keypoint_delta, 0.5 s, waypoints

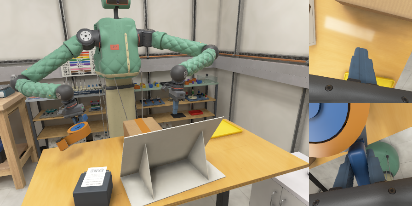R -432 445 1032, 24 97 9, -97 24 1, 22. L 100 369 1012, -10 99 -3, -31 0 95, 0. Base. Camera 570, -1 30 95, 100 3 0

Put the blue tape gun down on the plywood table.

R499565392417517489467497462 L500500500498500505501500496 B500500500
